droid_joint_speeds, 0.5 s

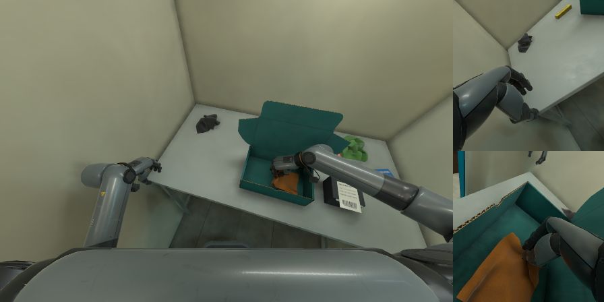R joints 15 69 -44 110 88 -44 -48, 452 -239 33, 0 0 -100, 30 96 0, 0, tips 16 36 123, 24 49 124, 6 50 126, -13 48 121. L joints -22 18 4 129 30 -71 -14, 417 318 92, 0 -1 -100, -96 29 -1, 44, tips 17 -17 123, 26 -77 125, 6 -77 124, -15 -77 121. Torso joints 760. Base. Head 0 54. Camera 123 0 685, 58 0 -81, 0 -100 0

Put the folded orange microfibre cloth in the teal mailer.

[0.01, -0.01, -0.01, 0.00, -0.02, 0.00, 0.02, 1.00, -0.003, -0.015, 0.012, 0.002, 0.012, 0.007, 0.000, 0.010, 0.003, 0.001, 0.003, 0.001, 0.00, 0.00, 0.00, 0.00, 0.00, 0.00, 0.00, 0.55, 0.000, 0.000, 0.000, 0.000, 0.000, 0.000, 0.000, 0.000, 0.000, 0.000, 0.000, 0.000, 0.000, 0.000, 0.000, 0.000, 0.00, 0.00]
